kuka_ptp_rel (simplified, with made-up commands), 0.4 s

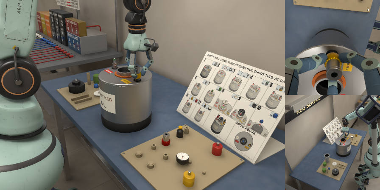R joints 8 -1 118 2 53 -164, 356 -48 234, 0 0 -100, -91 42 0, 25, tips 0 -19 145, 18 11 146, -18 11 146. Torso joints 222. Base. Camera -136 -755 556, 53 73 -43, 81 -59 1

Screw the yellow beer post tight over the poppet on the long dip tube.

PTP_REL {A1 -0.04, A2 0.08, A3 0.26, A4 0.00, A5 -0.36, A6 0.03}
GRIP(11.5)
SET_thumb({thumb_x 0.0, thumb_y -8.4, thumb_z 6.3})
SET_index({index_x 8.9, index_y 3.9, index_z 7.1})
SET_middle({middle_x -6.4, middle_y 2.0, middle_z 5.5})
